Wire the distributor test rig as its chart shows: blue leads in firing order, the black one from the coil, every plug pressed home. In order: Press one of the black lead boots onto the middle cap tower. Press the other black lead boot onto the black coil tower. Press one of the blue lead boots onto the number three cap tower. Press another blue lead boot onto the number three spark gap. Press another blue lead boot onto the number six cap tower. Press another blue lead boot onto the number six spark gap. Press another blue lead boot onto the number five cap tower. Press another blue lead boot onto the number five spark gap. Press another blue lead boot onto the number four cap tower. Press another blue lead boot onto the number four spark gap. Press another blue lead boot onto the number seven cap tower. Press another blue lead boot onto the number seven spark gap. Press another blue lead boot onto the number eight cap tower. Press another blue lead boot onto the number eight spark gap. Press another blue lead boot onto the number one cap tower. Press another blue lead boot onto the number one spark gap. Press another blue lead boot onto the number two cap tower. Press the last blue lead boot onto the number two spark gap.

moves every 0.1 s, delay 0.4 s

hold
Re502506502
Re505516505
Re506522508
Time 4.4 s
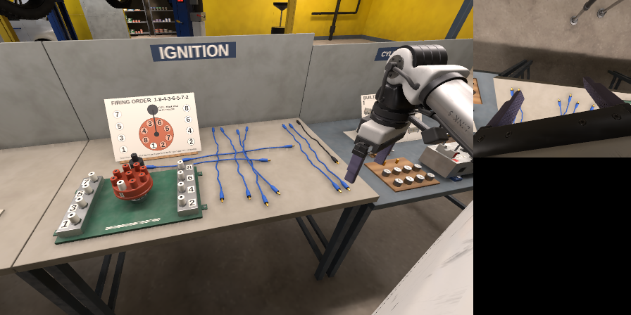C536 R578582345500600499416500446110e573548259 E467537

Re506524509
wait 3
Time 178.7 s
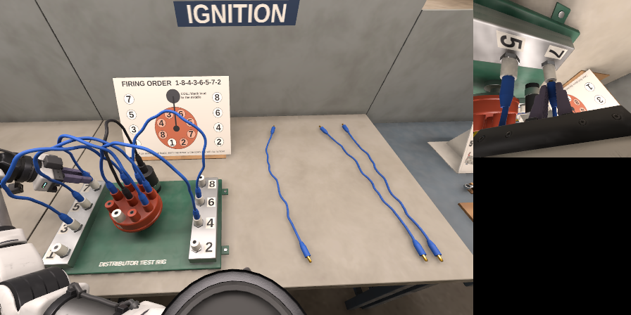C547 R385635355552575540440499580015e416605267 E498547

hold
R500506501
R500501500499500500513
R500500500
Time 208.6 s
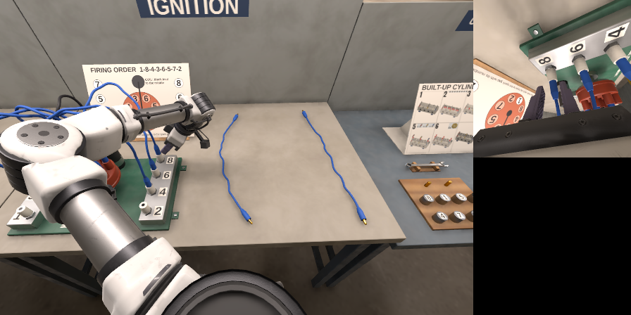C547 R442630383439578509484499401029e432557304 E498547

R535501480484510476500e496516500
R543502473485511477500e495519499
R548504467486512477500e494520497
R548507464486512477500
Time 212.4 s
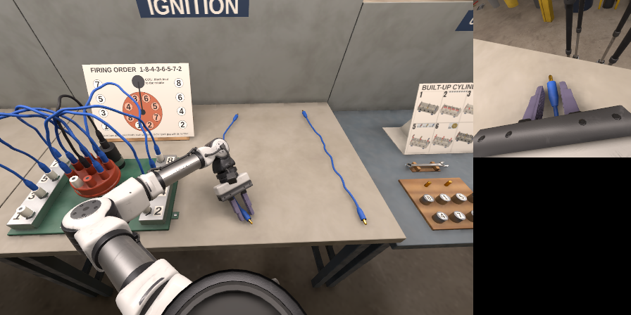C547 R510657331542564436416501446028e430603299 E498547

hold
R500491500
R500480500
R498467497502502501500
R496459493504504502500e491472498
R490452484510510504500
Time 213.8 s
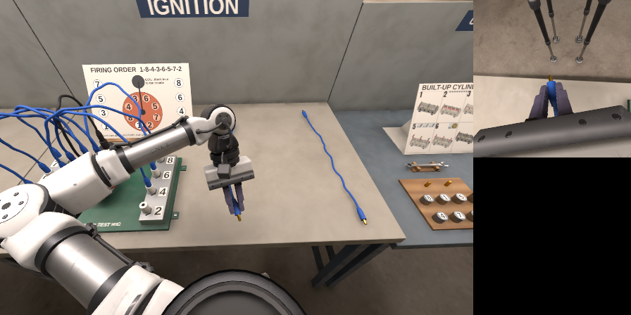C547 R501621317516588455403505474015e420578290 E498547

R442474486519511499500e499494400
R438481491517508499500e506507406
R436486495515506499500e513512418
R435490499513504499500e514519435
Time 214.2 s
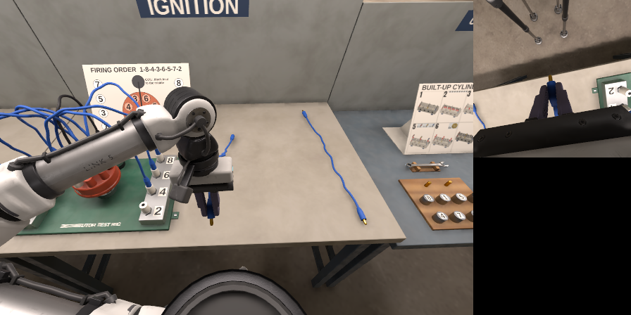C547 R485604306507599484400507500015e413561264 E498547

R433493502513503499500e511533456
R432496505513502499500e505550477
R432498507512502499500e501558494
R433501510512503500500
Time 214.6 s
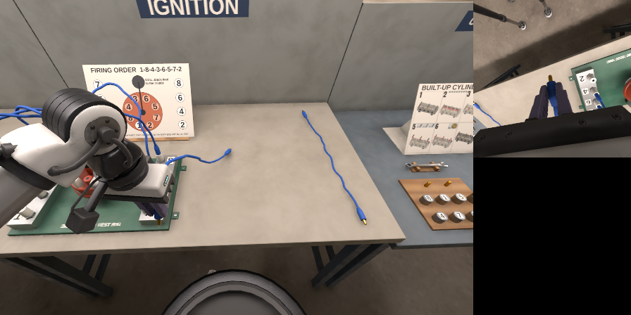C547 R459596303509599508401508513015e414562225 E498547

R434503514513504500500
R435505519513504499500e501520503
R437507525514504498500e498513510
R442511533514505498500e495516519
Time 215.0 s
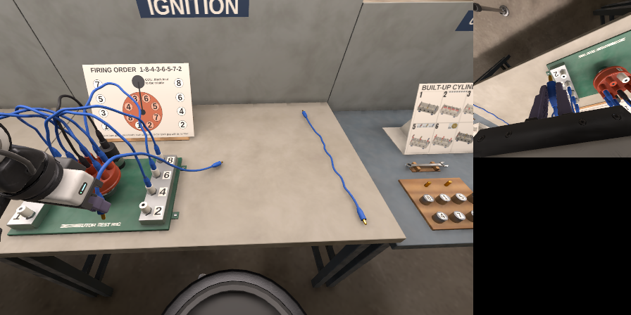C547 R428594306512595527402506520015e417585213 E498547

R447516540515507498500e493520529
R451519546515507498500e492518536
R457521549514507498500e493516539
R470522547511506499500e495516539
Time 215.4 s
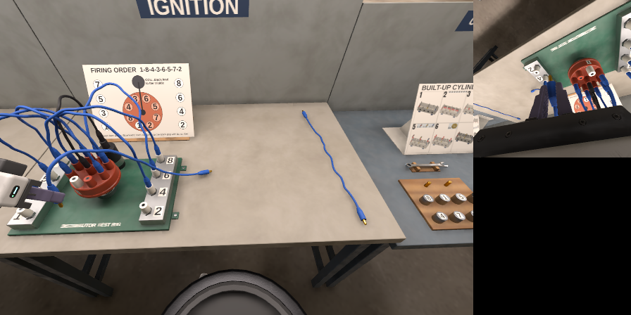C547 R404596314516589542404505526015e417591214 E498547

R483522542508504499500e497516536
R496521533
R504520524
R506516515
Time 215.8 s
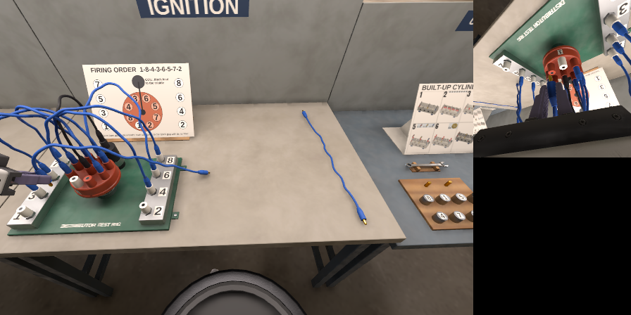C547 R385603332524579557407501537015e414598228 E498547

R504511508
R502506504
hold
hold
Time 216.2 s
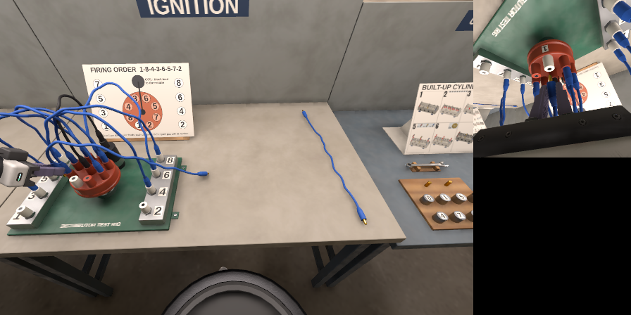C547 R383611344526576560408500539015e414603239 E498547

hold
hold
hold
hold
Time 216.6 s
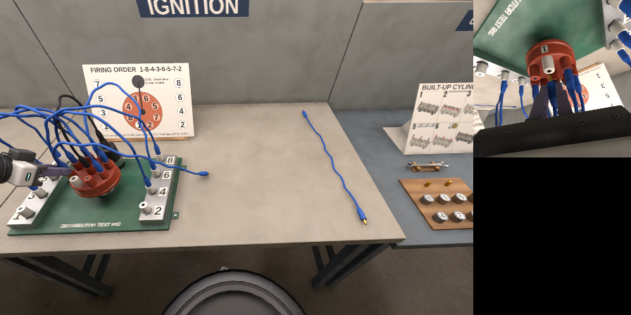C547 R384613345525576560408500539015e414605240 E498547

R500501500501500499500
R501502500503500499500
R501504501503500499500
R500505501502500499500
R500506501
R500506500
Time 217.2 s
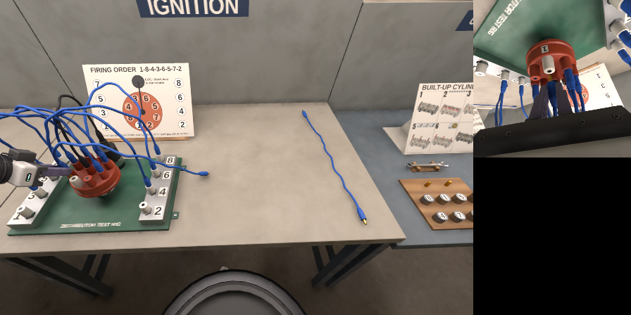C547 R384614345526575561408500539015e414605240 E498547

R500506500
R500506500
R501506500
R501507500
